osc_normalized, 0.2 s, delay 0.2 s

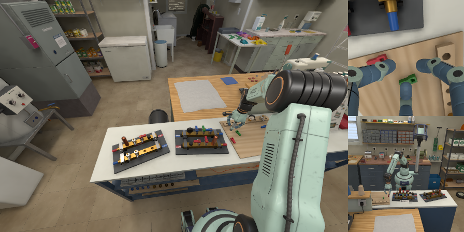R 491 -244 90, 0 0 -100, 75 -66 0, 33, tips 0 -25 147, 21 12 147, -21 12 147. Base. Head -6 47. Camera 51 201 715, 68 -7 -73, -11 -99 0

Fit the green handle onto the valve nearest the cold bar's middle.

[0.005, -0.113, -0.098, -0.007, 0.008, -0.044, 0.53, 0.000, 0.000, 0.000, 0.000, 0.000, 0.000, 0.000, 0.000, 0.000, 0.000, 0.000, 0.000, 0.000, 0.000]
